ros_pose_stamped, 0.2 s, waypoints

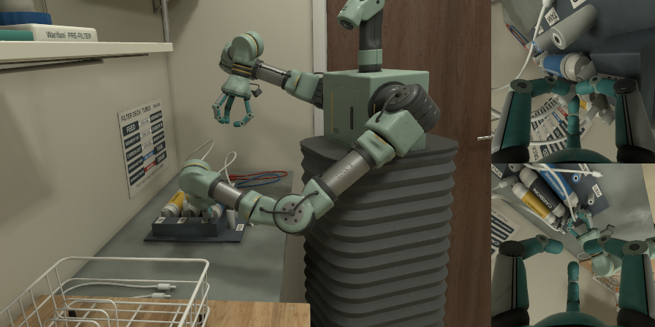R 405 -169 333, 32 0 -95, 3 100 1, 33, tips 0 -24 133, 21 12 133, -21 12 132. L 485 -156 88, -24 -74 -63, 20 60 -78, 13, tips 0 13 130, 11 -8 130, -15 -7 131. Base. Camera 659 1049 552, -23 -93 -27, -96 26 -6
right_pose: {position: {x: 0.4050, y: -0.1693, z: 0.3326}, orientation: {x: 0.017, y: 0.986, z: 0.004, w: 0.164}}
right_gripper: {position: 0.0331}
right_thumb: {thumb_x: 0.0000, thumb_y: -0.0244, thumb_z: 0.1326}
right_index: {index_x: 0.0214, index_y: 0.0123, index_z: 0.1327}
right_middle: {middle_x: -0.0210, middle_y: 0.0125, middle_z: 0.1323}
left_pose: {position: {x: 0.4848, y: -0.1557, z: 0.0883}, orientation: {x: -0.142, y: -0.891, z: 0.426, w: 0.064}}
left_gripper: {position: 0.0126}
left_thumb: {thumb_x: 0.0000, thumb_y: 0.0131, thumb_z: 0.1302}
left_index: {index_x: 0.0110, index_y: -0.0079, index_z: 0.1302}
left_middle: {middle_x: -0.0146, middle_y: -0.0073, middle_z: 0.1308}
base: {forward: 0.0000, left: 0.0000, turn_left: 0.000}

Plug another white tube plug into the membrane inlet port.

right_pose: {position: {x: 0.4050, y: -0.1691, z: 0.3327}, orientation: {x: 0.017, y: 0.986, z: 0.004, w: 0.164}}
right_thumb: {thumb_x: 0.0000, thumb_y: -0.0249, thumb_z: 0.1328}
right_index: {index_x: 0.0217, index_y: 0.0126, index_z: 0.1329}
right_middle: {middle_x: -0.0210, middle_y: 0.0125, middle_z: 0.1322}
left_pose: {position: {x: 0.4846, y: -0.1555, z: 0.0877}, orientation: {x: -0.142, y: -0.891, z: 0.426, w: 0.064}}
left_gripper: {position: 0.0001}
left_thumb: {thumb_x: 0.0000, thumb_y: 0.0104, thumb_z: 0.1292}
left_index: {index_x: -0.0011, index_y: -0.0038, index_z: 0.1212}
left_middle: {middle_x: 0.0024, middle_y: -0.0038, middle_z: 0.1193}
base: {forward: 0.0001, left: -0.0001, turn_left: 0.000}
